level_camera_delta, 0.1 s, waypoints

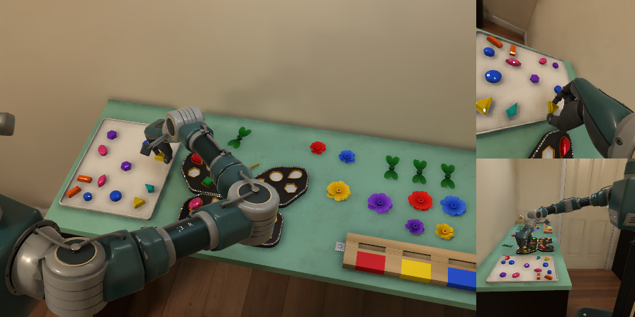R -242 1134 990, -2 100 3, -68 -4 73, 12, tips 15 27 124, 16 65 125, 6 45 63, -10 42 57, -22 41 52. Base. Camera 1967, -3 76 65, 100 4 0

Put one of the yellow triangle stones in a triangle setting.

R564497457500505500488t501512497i500490498m500500500r499501499l501499500 B500500500
